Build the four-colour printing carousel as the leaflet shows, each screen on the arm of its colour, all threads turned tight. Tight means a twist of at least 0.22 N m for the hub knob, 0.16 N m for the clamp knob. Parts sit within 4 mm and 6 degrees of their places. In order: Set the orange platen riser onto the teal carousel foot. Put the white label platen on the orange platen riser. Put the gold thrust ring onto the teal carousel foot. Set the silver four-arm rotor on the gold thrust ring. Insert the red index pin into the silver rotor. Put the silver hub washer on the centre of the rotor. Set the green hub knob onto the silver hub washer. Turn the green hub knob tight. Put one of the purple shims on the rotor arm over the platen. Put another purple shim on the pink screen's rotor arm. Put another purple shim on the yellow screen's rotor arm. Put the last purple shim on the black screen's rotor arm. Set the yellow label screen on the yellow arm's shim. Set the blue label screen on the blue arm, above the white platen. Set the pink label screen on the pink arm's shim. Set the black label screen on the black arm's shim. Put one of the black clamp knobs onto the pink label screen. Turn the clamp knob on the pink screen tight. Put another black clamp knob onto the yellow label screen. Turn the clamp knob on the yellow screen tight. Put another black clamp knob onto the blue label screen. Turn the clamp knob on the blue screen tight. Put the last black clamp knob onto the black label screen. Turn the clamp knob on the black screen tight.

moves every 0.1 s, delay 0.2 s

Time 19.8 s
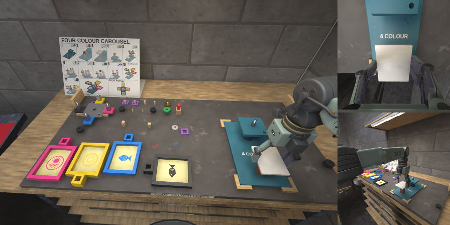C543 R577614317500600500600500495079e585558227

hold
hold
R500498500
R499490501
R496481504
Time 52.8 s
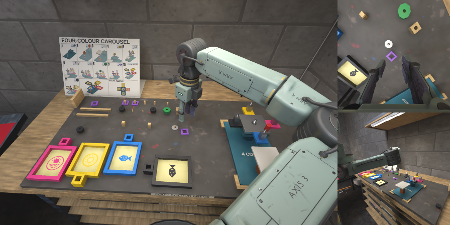C543 R514615366500600499566500575042e571561297

R494512502
hold
hold
hold
R500508500e501509501
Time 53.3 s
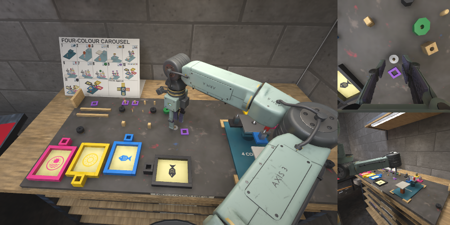C543 R506626368500600500556500583042e568567303

R500516500e501513502
R500518500e500510502
R500512500
R500506500
hold
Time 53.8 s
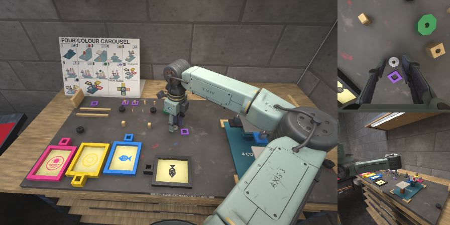C543 R506631368500600500556500583042e569570303

hold
R500500500500500500460
R500500500500500500460
R500500500500500500460
hold
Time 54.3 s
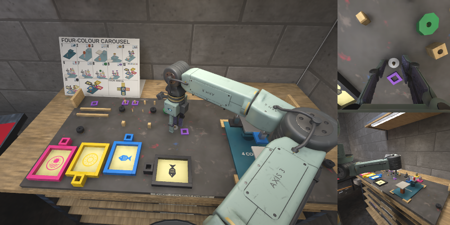C543 R506632368500600500556500583037e569571303

hold
hold
hold
hold
hold
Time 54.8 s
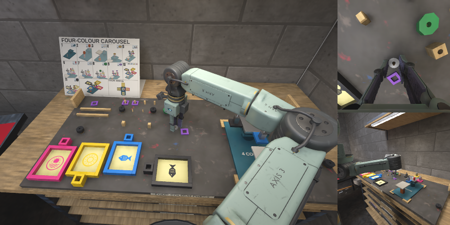C543 R506632368500600500556500583025e569571303

hold
R501489500
R504478499
R516467497
R529463495
R540463493
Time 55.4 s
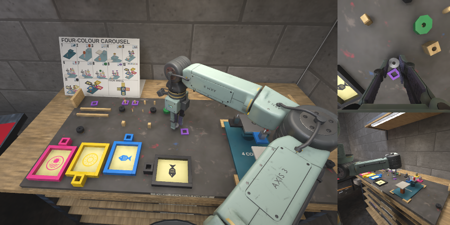C543 R507626368500600500556500583025e569568302

R544467492
R547467491
R547467491
R546467491
R547467491
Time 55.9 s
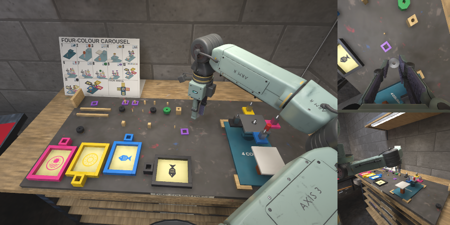C543 R528608364499600500556500583025e576561290

R548468491
R548472491
R551482491
R553494490e505491477
R555508490e506495476
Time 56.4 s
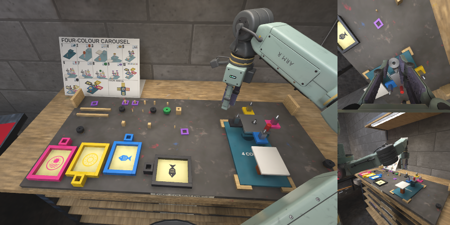C543 R553592359499600500556500583025e580555277

R551517491
R540525493
R526527495
R513519497
hold
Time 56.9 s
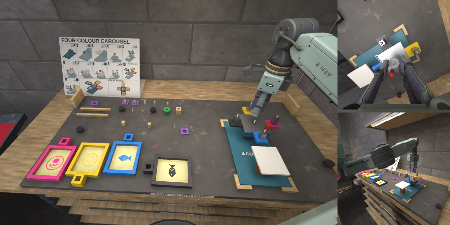C543 R577599355499600500556501583025e584556267

hold
hold
R500504500
R500508500
R500512500
